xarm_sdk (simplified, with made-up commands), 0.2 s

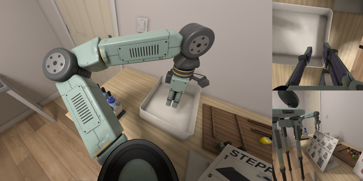R 492 -149 1021, -3 -7 -100, -92 39 0, 31. Base. Camera 236 4 1348, 69 3 -73, 5 -100 0
arm.set_servo_cartesian([491.9, -148.9, 1020.7, -179.9, -4.5, -113.3])
arm.set_gripper_position(217)
base.move(0.0, 0.0, 0.0)

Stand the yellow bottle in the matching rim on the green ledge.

arm.set_servo_cartesian([481.5, -205.5, 1018.7, -179.7, -4.5, -113.3])
base.move(0.2, 0.2, 0.0)
